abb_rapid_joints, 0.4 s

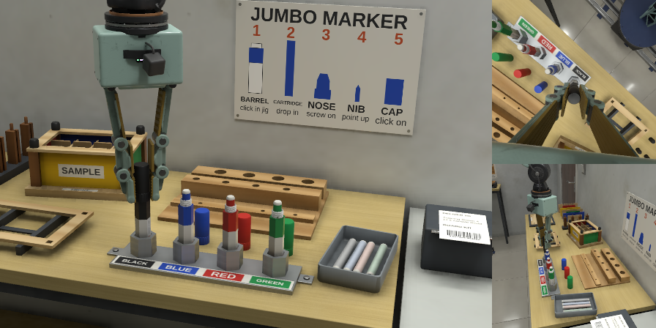R joints 15 39 106 0 34 132, 752 -200 125, 0 0 -100, -54 84 0, 23. Torso joints 144. Camera -163 -594 508, 92 23 -33, 25 -97 2
MoveAbsJ [15.4,39.3,106.3,-0.1,34.4,132.1], vmax, fine, tool0;
g_MoveTo 23.1;
Set_torso [144.0];

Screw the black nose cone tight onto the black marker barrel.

MoveAbsJ [15.4,39.3,106.3,-0.1,34.4,132.2], vmax, fine, tool0;
g_MoveTo 43.3;
